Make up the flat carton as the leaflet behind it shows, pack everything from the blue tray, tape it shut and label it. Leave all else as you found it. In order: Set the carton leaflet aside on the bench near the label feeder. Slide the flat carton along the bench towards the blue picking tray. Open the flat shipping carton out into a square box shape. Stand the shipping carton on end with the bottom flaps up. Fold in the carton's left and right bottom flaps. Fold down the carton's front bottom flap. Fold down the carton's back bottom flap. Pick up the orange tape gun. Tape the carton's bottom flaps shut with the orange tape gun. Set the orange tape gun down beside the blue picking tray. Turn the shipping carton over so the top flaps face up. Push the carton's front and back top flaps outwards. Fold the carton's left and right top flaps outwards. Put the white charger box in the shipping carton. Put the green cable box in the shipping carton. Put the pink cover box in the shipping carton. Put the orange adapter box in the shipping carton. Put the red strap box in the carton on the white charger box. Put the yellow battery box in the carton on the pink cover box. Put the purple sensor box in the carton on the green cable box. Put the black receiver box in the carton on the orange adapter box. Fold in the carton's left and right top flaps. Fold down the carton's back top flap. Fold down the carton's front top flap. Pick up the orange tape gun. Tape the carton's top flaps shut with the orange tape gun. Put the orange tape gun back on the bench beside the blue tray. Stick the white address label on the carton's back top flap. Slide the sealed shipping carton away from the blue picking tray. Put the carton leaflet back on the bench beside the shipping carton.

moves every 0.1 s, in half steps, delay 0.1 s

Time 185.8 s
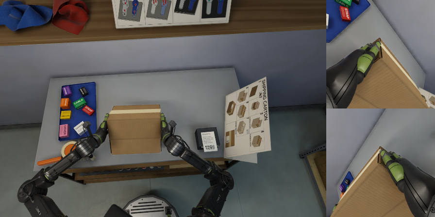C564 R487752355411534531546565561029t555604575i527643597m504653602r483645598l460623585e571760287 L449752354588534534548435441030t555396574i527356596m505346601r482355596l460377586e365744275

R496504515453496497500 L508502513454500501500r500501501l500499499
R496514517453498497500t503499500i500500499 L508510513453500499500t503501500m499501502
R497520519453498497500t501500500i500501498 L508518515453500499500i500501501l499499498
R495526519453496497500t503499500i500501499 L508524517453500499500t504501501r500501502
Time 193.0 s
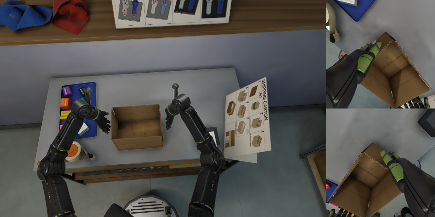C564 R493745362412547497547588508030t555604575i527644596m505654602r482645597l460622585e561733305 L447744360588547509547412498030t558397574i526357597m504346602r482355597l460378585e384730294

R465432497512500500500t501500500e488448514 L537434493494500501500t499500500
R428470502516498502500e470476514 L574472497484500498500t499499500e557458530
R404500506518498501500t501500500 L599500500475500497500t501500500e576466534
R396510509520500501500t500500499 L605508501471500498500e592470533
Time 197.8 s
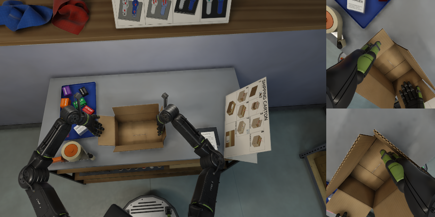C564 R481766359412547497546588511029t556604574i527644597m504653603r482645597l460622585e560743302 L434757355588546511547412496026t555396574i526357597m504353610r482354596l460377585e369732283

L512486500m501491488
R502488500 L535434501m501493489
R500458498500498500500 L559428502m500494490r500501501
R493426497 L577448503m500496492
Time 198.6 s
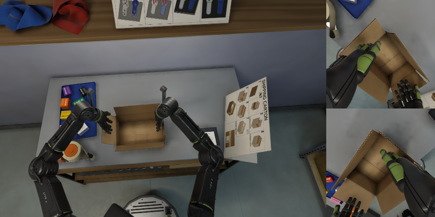C564 R479746359412547496547588512030t555604574i527644597m504654602r482645597l460622585e557732307 L455746357588547511548412496031t555396574i526357597m505343596r483355597l460377585e382728294

R506484499 L498590498e492542487
R516492500 L490586497m500502503e488538484
R542498500 L492554497
R565504501 L497524496m500501501
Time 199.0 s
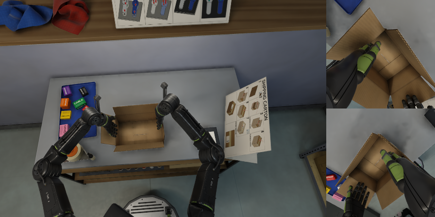C564 R481743360412547496546588512030t555604574i527644597m505653602r482645597l460622585e559731306 L455764357588547511547412496029t555396574i526357597m505347602r483355597l460377585e380735291

R577518503 Lm499499498
R575534503m499502497 Lm499498497
R565552503m499503496 Lm499497497
R551564503r500501499 L496500499
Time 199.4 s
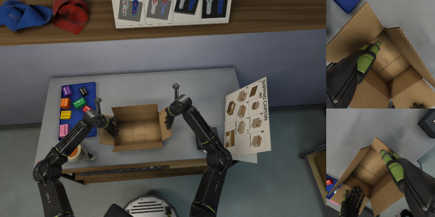C564 R498750361411546496545588512026t555604574i527644597m505647608r482644598l460622585e569735301 L455765357588547511547412496028t555396574i526357597m505350605r483356598l460377585e380736291

R535572501m498506494 Lm499497496
R516554498m498507493 Lm499496495
R493492497m498508492 Lm499495494r500499500
R475438497m499507492 L493492497m499496495
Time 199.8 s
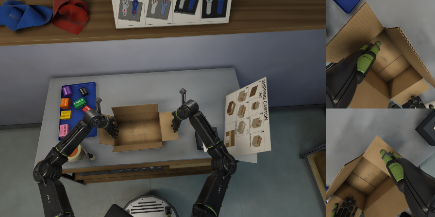C564 R502760361412547496546588512028t555604574i527644597m504650605r482645597l460622585e571739298 L455766357588547511547412496028t555396574i526357597m504349604r483355597l460377585e380736291

R467422497m499507492 L489470495m499497496
R469432494m500505494 L485444496m500498498r500500499
R475440493e482464517 L481422497r500499498
R477446495m501498502 L481410495m501501502
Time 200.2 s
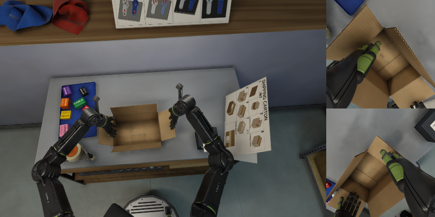C564 R495743361412547496547588512032t555604574i527644597m503658596r482645597l460622585e566731303 L452756357588547512547412496031t555396574i526357597m504344599r483356599l460377585e379731291

R479450497m501496505 L483404494m501502503r500499498
R477452495m501496505 L481406495r500498497
R477450495 L481406497
R479454495 L483418496r500497497
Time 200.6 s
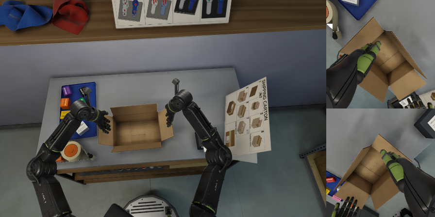C564 R491733360412547496547588512030t555604574i527644597m504654601r482645597l460622585e562725306 L448735357588547512548412496030t555396574i526357597m505346602r483357601l460377585e379721292

R490474497 L491452495
Lr499497497
R502498498 Lr499498497
hold
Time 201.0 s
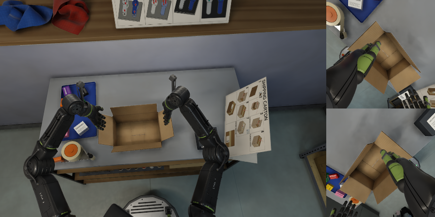C564 R489729360412547496546588512030t555604574i527644597m504654602r482645597l460622585e560723307 L446729357588547511547412496030t555396574i526357597m505346602r482355598l460377585e379718293

L500498498
Lr500499498
Lr500499498
Lr500499498
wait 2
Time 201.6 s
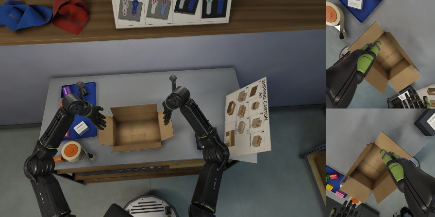C564 R489729360412547496546588512030t555604574i527644597m504654602r482645597l460622585e560723307 L446729357588547511547412496030t555396574i526357597m505346602r482358601l460377585e379718293

Lt501500500i500501501r500499498
Lt515512507i499506507m500504504r500499499
R501498496 Lt523539524i497518517m500513511r501504504l501502503
Lt509569541i496528522m499528519r503517513l505508509
Lt472589544i496528519m499539519r504525516l509515515
R500498498 Lt442582527m500529512r504527513l509513513
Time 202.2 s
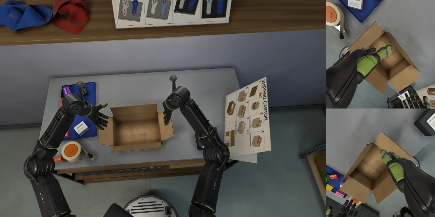C564 R489729360412547496546588512030t555604574i527644597m504654602r482645597l460622585e561723306 L446729357588547511547412496056t575443605i523378616m504366617r485370612l463382590e379718293

Lt452552510i499512505m500518505l507510508
Lt469527498m500509501r501509502l504506504
Li500503501
R504496497506498499500 L491494491502504502500t493504499
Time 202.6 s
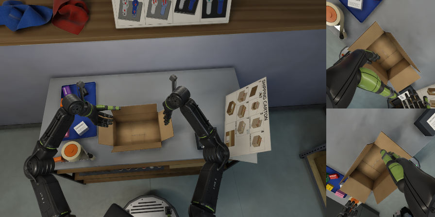C564 R489729360412547496546588512030t555604574i527644597m504654602r482645597l460622585e560723306 L446729357588547511547412496096t519511623i521394624m504393625r488392621l472397603e379718293

R518488497521490491500 L459480469514518510500e466486477
R532482495538480484500 L426468446525532517500
R535478491544474480500 L410464432529540520500
R535480489543474478500 L409470430529542522500
